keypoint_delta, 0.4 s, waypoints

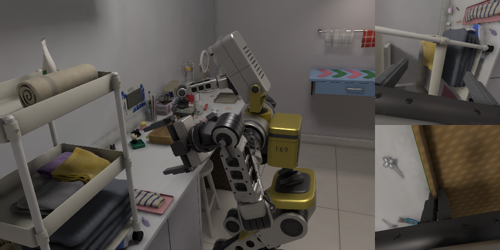R -56 697 1706, 1 100 0, -93 1 37, 5. L -92 361 740, -79 41 46, 35 91 -21, 110. Base. Camera 1492, -2 37 93, 100 6 0

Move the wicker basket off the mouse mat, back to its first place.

R517464491494501502502500498 L500500500 B500500500
